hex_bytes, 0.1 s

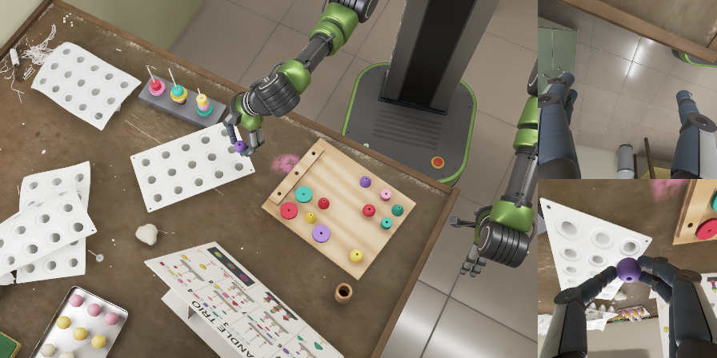R -141 1224 594, -23 93 -28, 75 -1 -66, 24, tips 0 -21 145, 12 21 147, -12 21 147. L 414 1263 344, 0 100 0, 28 0 96, 126, tips 0 75 145, 12 -74 147, -12 -74 147. Camera 1357, -5 92 38, 100 6 0

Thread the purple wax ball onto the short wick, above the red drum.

7BB6DD7DA81980082AEDA800800800800800800800800800800800800800800800000800800800800800800800800800
